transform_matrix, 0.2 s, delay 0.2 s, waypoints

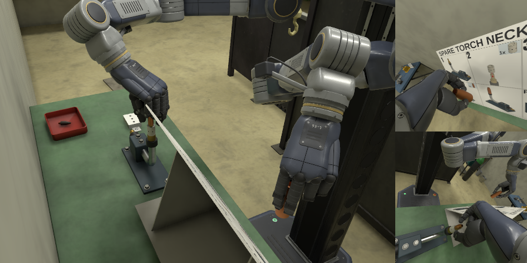R 510 -66 187, -1 1 -100, -73 69 1, 12, tips 15 27 125, 15 66 126, 7 43 74, -10 40 66, -21 39 59. L 402 269 206, 0 0 -100, -77 -64 0, 17, tips 16 -30 124, 24 -61 126, 6 -61 126, -10 -43 56, -22 -42 51. Base. Camera 720 545 607, -39 -72 -58, -89 45 4
right matrix: -0.687 -0.726 -0.007 0.510 -0.726 0.687 0.009 -0.066 -0.001 0.011 -1.000 0.187; gripper: 0.012; thumb: 0.015 0.027 0.125; index: 0.015 0.066 0.126; middle: 0.007 0.043 0.074; ring: -0.010 0.040 0.066; little: -0.021 0.039 0.059
left matrix: 0.637 -0.771 0.001 0.402 -0.771 -0.637 -0.002 0.269 0.002 0.000 -1.000 0.206; gripper: 0.017; thumb: 0.016 -0.030 0.124; index: 0.024 -0.061 0.126; middle: 0.006 -0.061 0.126; ring: -0.010 -0.043 0.056; little: -0.022 -0.042 0.051
base: 0.000 0.000 0.000

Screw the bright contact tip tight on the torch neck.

right matrix: -0.532 -0.847 0.001 0.510 -0.847 0.532 0.000 -0.066 0.000 -0.001 -1.000 0.187; gripper: 0.000; thumb: 0.015 0.037 0.125; index: 0.017 0.054 0.126; middle: 0.007 0.043 0.073; ring: -0.010 0.041 0.066; little: -0.021 0.040 0.058
left matrix: 0.631 -0.776 0.004 0.402 -0.776 -0.631 0.001 0.269 0.002 -0.004 -1.000 0.207; gripper: 0.002; thumb: 0.017 -0.046 0.119; index: 0.022 -0.052 0.123; middle: 0.006 -0.054 0.123; ring: -0.010 -0.044 0.056
